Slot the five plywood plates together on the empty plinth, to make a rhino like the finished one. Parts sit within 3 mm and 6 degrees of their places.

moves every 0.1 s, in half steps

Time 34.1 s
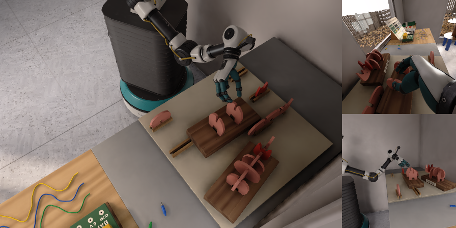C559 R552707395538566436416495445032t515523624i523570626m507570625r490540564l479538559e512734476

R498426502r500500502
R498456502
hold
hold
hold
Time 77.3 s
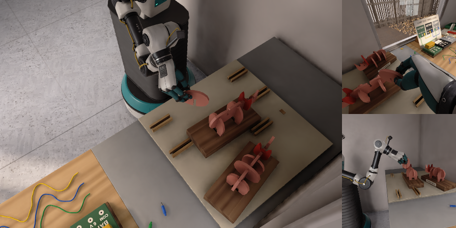C559 R510692386563575479471498404004t515537624i523556625m506556625r490541558l481535559e470729454

R570466512500542502500
R572470512500542502500
R576472509498544502500
R576478509498544500500
R576484509498544500500
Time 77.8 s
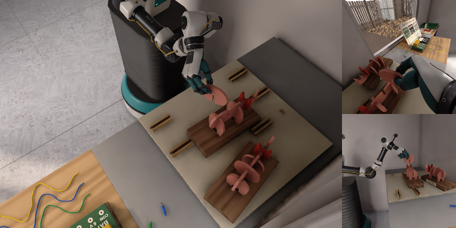C559 R528686387551575458439498421004t515537624i523556625m506556625r490541558l481535559e497718467

R576496509498542500500
R572508510498540500500
R558528510498536498500
R539544506498530498500
R521550503498518498500
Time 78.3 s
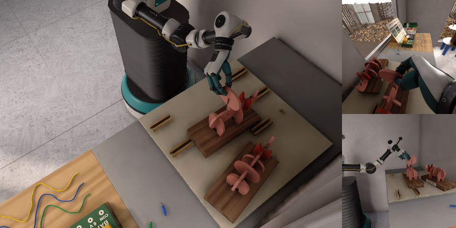C559 R542693388536574444418497443004t515537624i523556625m506556625r490541558l481535559e506711476

R508542503500508500500
R501524504
hold
hold
hold
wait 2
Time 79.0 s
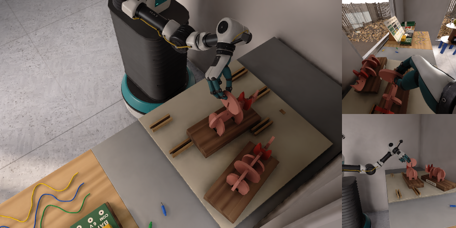C559 R542698388535574443417497444004t515537624i523556625m506556625r490541558l481535559e506714477

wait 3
R500504502498500498500
R500512500
R500524502
R498528502
R499534504
